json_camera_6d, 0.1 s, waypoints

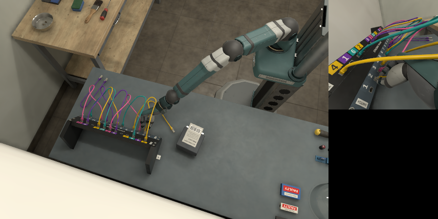R -102 103 1236, -18 94 30, -92 -27 27, 1, tips 13 35 125, 16 57 126, 7 45 63. Base. Camera 2090, -5 -38 -93
{"arm": {"position": [-0.102, 0.103, 1.236], "rotation": [-0.337, 0.226, -0.914, -0.924, -0.266, 0.275], "gripper": 0.001, "thumb": [0.013, 0.035, 0.125], "index": [0.016, 0.057, 0.126], "middle": [0.007, 0.045, 0.063]}, "base": [0.000, 0.000, 0.000]}

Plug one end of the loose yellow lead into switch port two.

{"arm": {"position": [-0.102, 0.104, 1.234], "rotation": [-0.333, 0.216, -0.918, -0.924, -0.267, 0.272], "gripper": 0.000, "thumb": [0.016, 0.055, 0.118], "index": [0.019, 0.039, 0.119], "middle": [0.007, 0.045, 0.063]}, "base": [0.000, 0.000, 0.000]}
